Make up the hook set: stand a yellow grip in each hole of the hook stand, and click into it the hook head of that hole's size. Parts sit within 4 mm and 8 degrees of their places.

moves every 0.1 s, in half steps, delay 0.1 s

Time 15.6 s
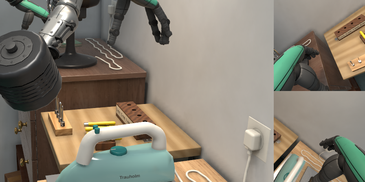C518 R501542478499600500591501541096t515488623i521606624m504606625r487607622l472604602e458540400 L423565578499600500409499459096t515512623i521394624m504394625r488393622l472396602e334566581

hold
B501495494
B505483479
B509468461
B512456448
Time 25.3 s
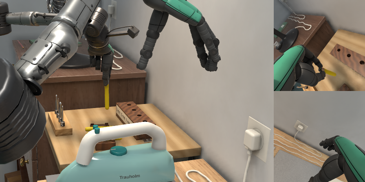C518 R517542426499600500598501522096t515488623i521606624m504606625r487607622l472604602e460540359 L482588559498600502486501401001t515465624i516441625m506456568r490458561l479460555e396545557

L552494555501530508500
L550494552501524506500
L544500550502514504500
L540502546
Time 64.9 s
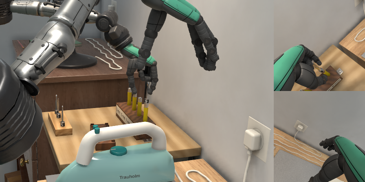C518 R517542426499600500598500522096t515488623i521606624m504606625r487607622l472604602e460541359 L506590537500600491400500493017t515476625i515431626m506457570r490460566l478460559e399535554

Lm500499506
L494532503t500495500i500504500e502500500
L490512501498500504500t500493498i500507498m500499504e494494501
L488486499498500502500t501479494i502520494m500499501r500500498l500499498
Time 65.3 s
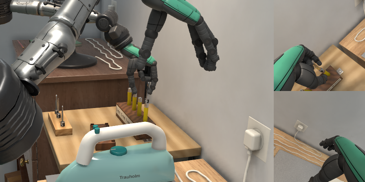C518 R517542426499600500598501522096t515488623i521606624m504606625r487607622l472604602e460541359 L506590537500600491400499493014t515473625i516432626m506457572r490460566l479461559e399535554

L492456499498500500500t503468487i505531487m500500497r500500497l500500497
L492430501t503470487i505528487r500500497l501500497
L463446511502502500500t502483493i503515493m500500497r500500497l501499497
L432478526t500514504i498487505m500500502r500500502l500500502
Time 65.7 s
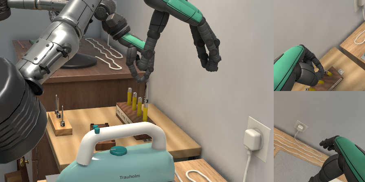C518 R518542426499600500598501522096t515488623i521606624m504606625r487607622l472604602e460540359 L502580538500600491400500494000t515457621i517448621m506457570r490460563l479461556e393532555

L412508539502504500500t500514504i498486505m500501503r500500502e415518531
L404524542504504500500l500500503
L402534542504504502500i499494501m500500502r500500502l500500502
L402534540504502502500
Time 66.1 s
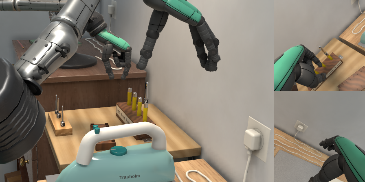C518 R517542426499600500598501522096t515488623i521606624m504606625r487607622l472604602e460541359 L485582545501600493400500495009t515470624i515436626m506457573r490460565l479461559e379536560

L400532540504504502500m500499501
L400532542
L402534542504504500500
L402534542t500499500
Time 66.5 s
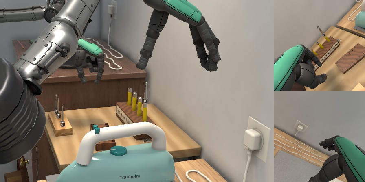C518 R517542426499600500598501522096t515488623i521606624m504606625r487607622l472604602e460540359 L462590555501600496400500498011t515471625i515435626m506456574r490460566l479461560e354553562

L404534540504502502500
L411530537504504502500e428558468
L427524530e444550469
L446518522502502502500
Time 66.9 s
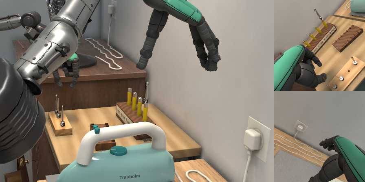C518 R517542426499600500598501522096t515488623i521606624m504606625r487607622l472604602e460540359 L445595562500600498400500500010t515471625i515435626m506456574r490460566l479461560e340563557

L467514515
L483506509
L494502503
hold
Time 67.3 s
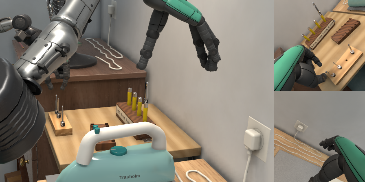C518 R517542426499600500598501522096t515488623i521606624m504606625r487607622l472604602e460540359 L439598565499600499400499500010t515471625i515435626m506456574r490460566l479461560e334568553

hold
L500522500
L500542500
L500548500
L500542500e494506496
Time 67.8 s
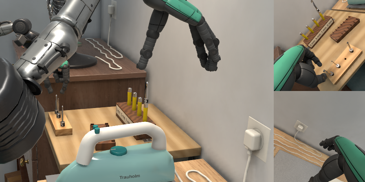C518 R517542426499600500598501522096t515488623i521606624m504606625r487607622l472604602e460540359 L439602565499600499400499500010t515471625i515435626m506456574r490460566l479461560e333568553

L500532500e496510496
L500520500
L500510500
hold
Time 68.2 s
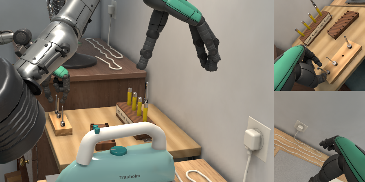C518 R517542426499600500598501522096t515488623i521606624m504606625r487607622l472604602e460540359 L439609565499600499400499500010t515471625i515435626m506456574r490460566l479461560e333569552

hold
hold
Lt500495500i501505500
hold
Lt500495500i501506500
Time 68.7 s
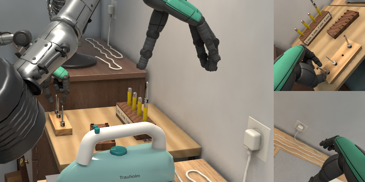C518 R517542426499600500598501522096t515488623i521606624m504606625r487607622l472604602e460540359 L439610565499600499400499500005t515467625i516438626m506456574r490460566l479461560e333569552

Lt499495500i500505500
Lt499495500i500505500
Lt500495500i501506500
Lt500495500i501506500
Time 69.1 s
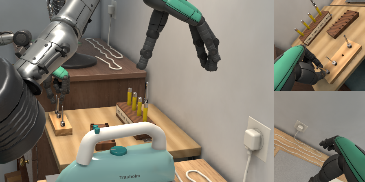C518 R517542426499600500598501522096t515488623i521606624m504606625r487607622l472604602e460540359 L439610565499600499400499500000t515463625i516443627m506456574r490460566l479461560e333569552

Lt501497499i501505498
Lt501492497i501508496m500500498r500499498l500500498
Lt501490496i501508496m500500497r500500497l501500497
L498484500t501487496i501509497m500500497
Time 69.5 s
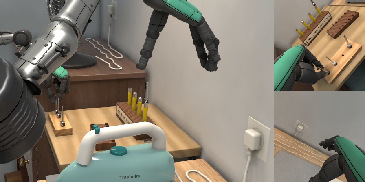C518 R517542426499600500598501522096t515488623i521606624m504606625r487607622l472604602e460540359 L439610565499600499400499500000t515462625i516445626m506456573r490460565l479461558e333569552

L498454500t501488497i501512497m500500497r500500497l501499497
L506428497i502513496m500500497r500500497
L518412496e527484518
L543420492m500500497r500500497l500500498
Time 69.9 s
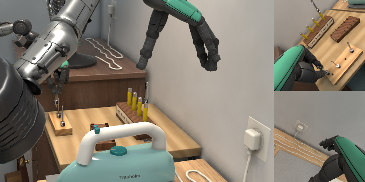C518 R517542426499600500598501522096t515488623i521606624m504606625r487607622l472604602e460540359 L440596564499600499400499500000t514462625i516445626m506456569r490460561l479460555e335567554

L571444488500498498500
L592466482t502488496m500500497r500500497l500500498
L600476480500496496500
L600480480m500500497r499499498l500499498
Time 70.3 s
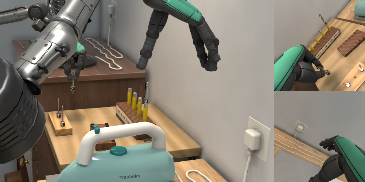C518 R517542426499600500598501522096t515488623i521606624m504606625r487607622l472604602e460540359 L455588562500600499400500499000t514462625i516445626m506456566r491460559l479460553e346558560

L600482480500496496500
L600482480500496496500
L602482480502496494500i502512496m500499498r500499499l500499499e589444495
L602482480e589448489
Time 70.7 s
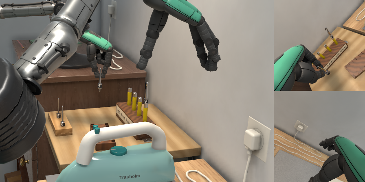C518 R517542426499600500598501522096t515488623i521606624m504606625r487607622l472604602e460540359 L477584558502600499400502496000t514461625i516445626m506456564r490459557l478459552e365545563

L600484482500496496500e592454482
L592494484500496496500r500498499e586464477
L579504487
L561512489
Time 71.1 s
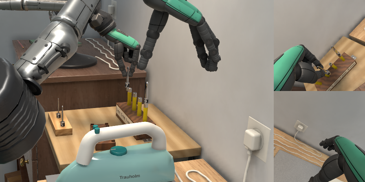C518 R518542426499600500598501522096t515488623i521606624m504606625r487607622l472604602e460540359 L497582554504600500400504494000t515461625i516445626m506455562r490458556l478458551e384535559

L539516493
L520514498
hold
hold
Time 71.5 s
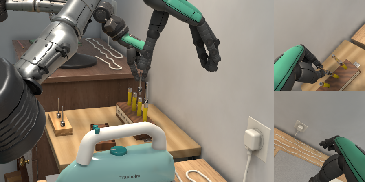C518 R517542426499600500598501522096t515488623i521606624m504606625r487607622l472604602e460540359 L505585552504600500400504494000t515461625i516445626m506455562r490457556l478458551e394534556

hold
hold
L500504502500498496500
L500510502
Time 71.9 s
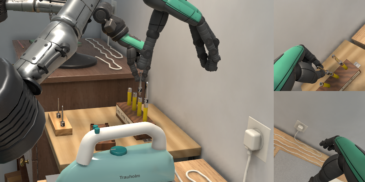C518 R517542426499600500598501522096t515488623i521606624m504606625r487607622l472604602e460540359 L505585552505600500400505494000t515461625i516445626m506455562r490457556l478458551e393534556

L500514500
L500514500
L500514500
L498512500
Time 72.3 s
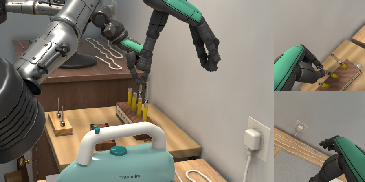C518 R517542426499600500598501522096t515488623i521606624m504606625r487607622l472604602e460540359 L505588553506600500400506493000t515461625i516445626m506455562r490457556l478458551e393535556

hold
L500502500
hold
hold
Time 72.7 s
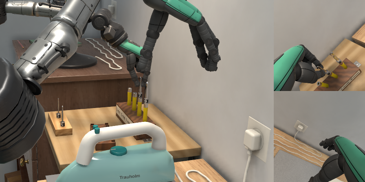C518 R517542426499600500598501522096t515488623i521606624m504606625r487607622l472604602e460540359 L505589553506600500400506493000t515461625i516445626m506455562r490457556l478458551e393536556

Lt502492497i502509497
L498502500t501497499i501503499
Lt500501500i500499500
L500498500i499499500
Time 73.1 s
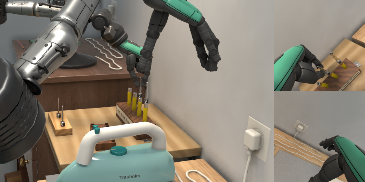C518 R517542426499600500598501522096t515488623i521606624m504606625r487607622l472604602e460540359 L505589553507600500400507493000t515462625i516443627m506455562r490457556l478458551e393536557

L502490504489500507500t499502500i499498500
L502480504481500512500t500502500
L497482486485500509500t500506499i499495499m500500502r500501501l500501501
L489494469t500510500i499491499r500501502l500500503
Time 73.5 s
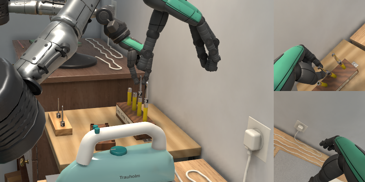C518 R518542426499600500598501522096t515488623i521606624m504606625r487607622l472604602e460540359 L505587553501600492400500493000t514464625i516442626m506455562r490457556l478458551e395536556

L480500474t500511500i499489499m500501507r500502506l500501504e484492505
L477504490m500501504r500501504l501503504
L484510499i500496500m500501507r500503504l501502505
L494520501t501501500i500499500m500500505r500502503
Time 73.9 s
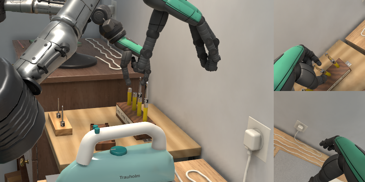C518 R517542426499600500598501522096t515488623i521606624m504606625r487607622l472604602e460540359 L501587548501600491400500493016t514475625i515431625m507456568r490459561l478460556e392535557

L502522504500500504500m500500505r500501503
L504522504l500500502
L502528504498500506500m499500503r500500502
L498534504497500508500r500500502
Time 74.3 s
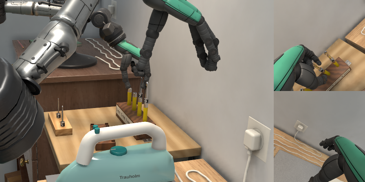C518 R517542426499600500598501522096t515488623i521606624m504606625r487607622l472604602e460540359 L501590549500600491400500493017t515475625i515431625m507457572r490461564l479461559e392536557

L498534504m499499504r500499501
Lr500499501
Lm500499505
hold
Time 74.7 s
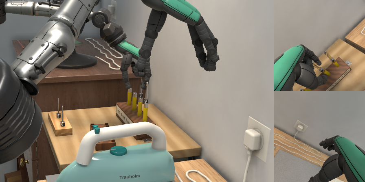C518 R517542426499600500598501522096t515488623i521606624m504606625r487607622l472604602e460540359 L502590549500600491400500493017t515475625i515431625m506457571r490460566l478461560e393536556

L496530504t500496500i500503500
L494510499500500504500t500494499i500505499m500499503
L492486495500502500500t501482495i502517495m500499500r500500498l500500498
L494458496t503471489i505528489m500500497r500500497l501500497
L492436497t503474490i504524490e492478497
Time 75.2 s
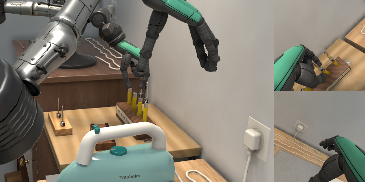C518 R517542426499600500598501522096t515488623i521606624m504606625r487607622l472604602e460540359 L501589549500600492400500493007t515468624i516437624m506456573r490460566l478461559e392536557

L466450493t499513504i498488505m500500502r500500502l500500502e471484506
L439476487500502500500r500500502l500500502e444502517
L421506487i498488504m500500502e428522524
L411530486498504502500m500500501r500500501e416536523
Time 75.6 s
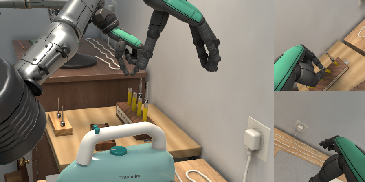C518 R518542426499600500598501522096t515488623i521606624m504606625r487607622l472604602e460540359 L494579547501600491400500494002t515465623i516440625m506456573r490460565l479461559e385534559

L407538484498504502500
L405540482500504502500i499499500
L407540482500504500500
L407540484500504500500
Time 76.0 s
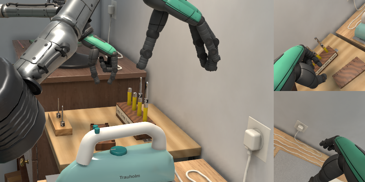C518 R517542426499600500598501522096t515488623i521606624m504606625r487607622l472604602e460540359 L475587544500600491400500496011t515472625i515435626m506456574r490460566l479461559e367543563

L409538484500504502500
L417534485500504502500
L431530488500504502500e440552479
L449522492
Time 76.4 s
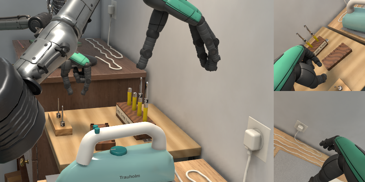C518 R517542426499600500598501522096t515488623i521606624m504606625r487607622l472604602e460540359 L456594541500600491400500499011t515472625i515435626m506456574r490460566l479461559e349556561

L466514493
L480510496
hold
hold
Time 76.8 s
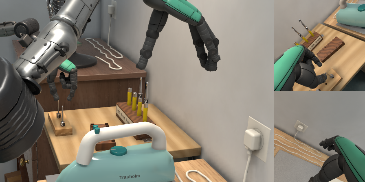C518 R517542426499600500598501522096t515488623i521606624m504606625r487607622l472604602e460540359 L448598539500600491400500500011t515472625i515435626m506456574r490460566l479461559e341563557

L500500500
hold
hold
L500532500
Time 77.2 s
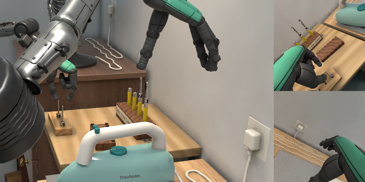C518 R517542426499600500598501522096t515488623i521606624m504606625r487607622l472604602e460540359 L448598539500600491400500500011t515472625i515435626m506456574r490460566l479461559e341562557

L500564502
L498578502
L498574502
L500556500e500484504
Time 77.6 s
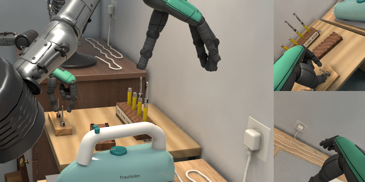C518 R517542426499600500598501522096t515488623i521606624m504606625r487607622l472604602e460540359 L448611539499600491400499500011t515472625i515435626m506456574r490460566l479461559e340562557

L500536500500502500500
L500516500
L500504500
hold
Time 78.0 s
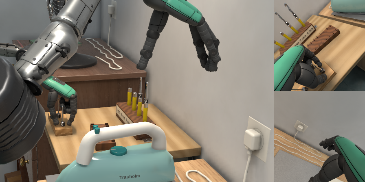C518 R518542426499600500598501522096t515488623i521606624m504606625r487607622l472604602e460540359 L448617539499600491400499501011t515472625i515435626m506456574r490460566l479461559e341560558

hold
Lt500496500i500503500
Lt500494500i501505500
Li501506500
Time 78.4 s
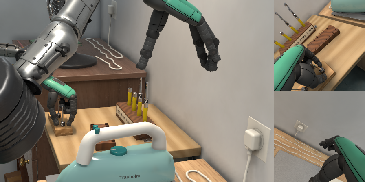C518 R517542426499600500598501522096t515488623i521606624m504606625r487607622l472604602e460540359 L448617539499600491400500501007t515469625i515437626m506456574r490460566l479461559e340560557

Lt500495500i501506500
Lt499495500i500505500
Lt500499499i500502499
Lt501495498i501506498m500500499r500500499
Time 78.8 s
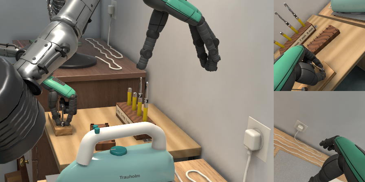C518 R517542426499600500598501522096t515488623i521606624m504606625r487607622l472604602e460540359 L448617539499600491400500501002t515466625i516441626m506456574r490460566l479461559e340560557

Lt501491497i501510497m500500497r500500497l500500497
L500494500i501509497l501500497
L500468500m500500497r500500497
L502438500t501491497m500500497r500500497l501499498
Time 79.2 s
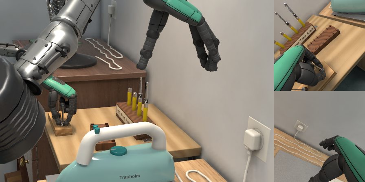C518 R517542426499600500598501522096t515488623i521606624m504606625r487607622l472604602e460540359 L448615539499600491400499501001t515466624i516443625m506456571r491460563l479461556e340560557

L512416505m500500497l500500498
L527410512m500500497r500500497l500500498
L556430527500498500500m500500497r500500497l500500498
L581454539500496498500
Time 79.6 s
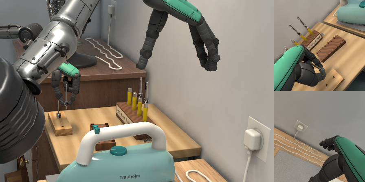C518 R517542426499600500598501522096t515488623i521606624m504606625r487607622l472604602e460540359 L452599541500600491400500501001t515465624i516442625m506456568r491460560l479460554e343558559

L595472544500494498500m500500497r499499498l500499498
L595478544
L595478544500496496500
L594478546500496496500m500499498r500499498l500499499e586454499
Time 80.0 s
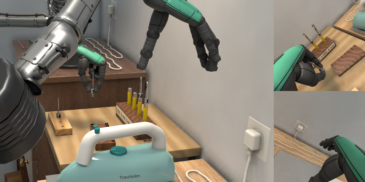C518 R518542426499600500598501522096t515488623i521606624m504606625r487607622l472604602e460540359 L472593551500600491400500498001t515465624i516442625m506456565r490460558l479459552e360549563

L596480546500494496500e589458493
L594484546500494496500e589466487
L583500541m500500499r500498499e582480483
L571506536502496498500
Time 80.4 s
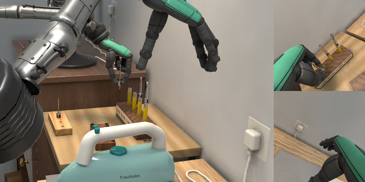C518 R517542426499600500598501522096t515488623i521606624m504606625r487607622l472604602e460540359 L491590560503599490400502494002t515465624i516442625m506455563r490459556l478459551e379541561

L548514526
L527514516
L509510507
hold
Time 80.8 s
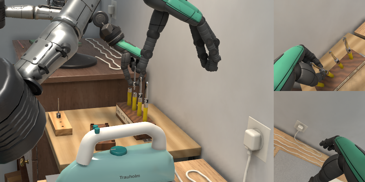C518 R517542426499600500598501522096t515488623i521606624m504606625r487607622l472604602e460540359 L501592564503600491400502493002t515465624i516442625m507455563r490457556l478459551e392540558

L500502500
hold
hold
hold
L500504500
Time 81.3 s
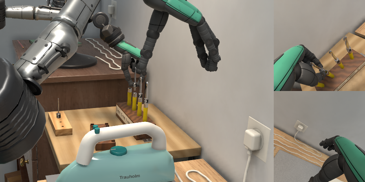C518 R517542426499600500598501522096t515488623i521606624m504606625r487607622l472604602e460540359 L501593564503600491400502493002t515465624i516442625m507455563r490457556l478459551e392540558

L500510500
L500514498
L500512498
L500512500
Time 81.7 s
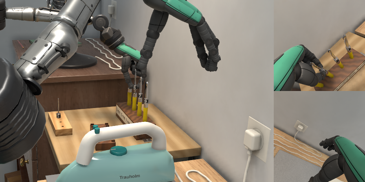C518 R517542426499600500598501522096t515488623i521606624m504606625r487607622l472604602e460540359 L501595564503600491400503493002t515465624i516442625m507455563r490457556l478459551e392540558

L500512500
L498508500
hold
hold
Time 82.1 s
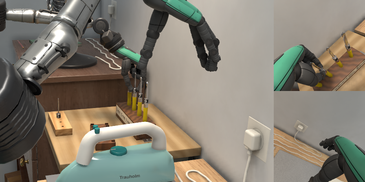C518 R517542426499600500598501522096t515488623i521606624m504606625r487607622l472604602e460540359 L501597564503600491400502493002t515465624i516442625m507455563r490457556l478459551e392541558

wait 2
L500500500t501496499i501504499
L500502500t500501500i500501500
Li500499500
L500498500t500502500i500498500
L500478502500500502500t500502500i500497500
L500456502500502504500t500503500i499497500
